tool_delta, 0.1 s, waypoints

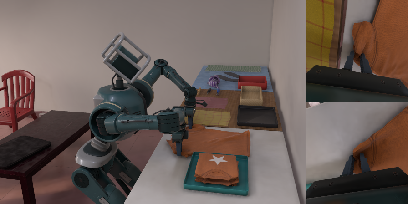R 106 765 1541, 1 100 0, 26 0 97, 19. L 197 766 1879, 1 100 -1, -26 -1 -97, 20. Base. Camera 781, -1 31 95, 100 3 0

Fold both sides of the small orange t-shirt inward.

R501501502500500500495 L500501502500500500495 B500500500
